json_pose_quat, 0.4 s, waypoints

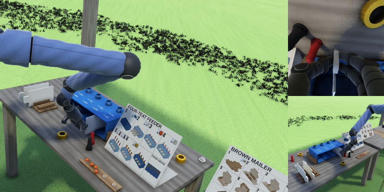R 641 -375 89, 49 -22 -84, 43 90 1, 6, tips 0 -15 176, 15 13 177, -15 13 178. Base. Camera -798 -1081 1093, 88 22 -43, 31 -94 14
{"arm": {"position": [0.641, -0.375, 0.089], "rotation": [0.276, 0.211, 0.936, -0.057], "gripper": 0.006, "thumb": [0.000, -0.015, 0.176], "index": [0.015, 0.013, 0.177], "middle": [-0.015, 0.013, 0.178]}, "base": [0.000, 0.000, 0.000]}

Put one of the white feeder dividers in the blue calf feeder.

{"arm": {"position": [0.689, -0.400, 0.090], "rotation": [0.278, 0.211, 0.936, -0.054], "gripper": 0.000, "thumb": [0.000, 0.011, 0.162], "index": [0.015, -0.006, 0.169], "middle": [-0.015, -0.009, 0.167]}}
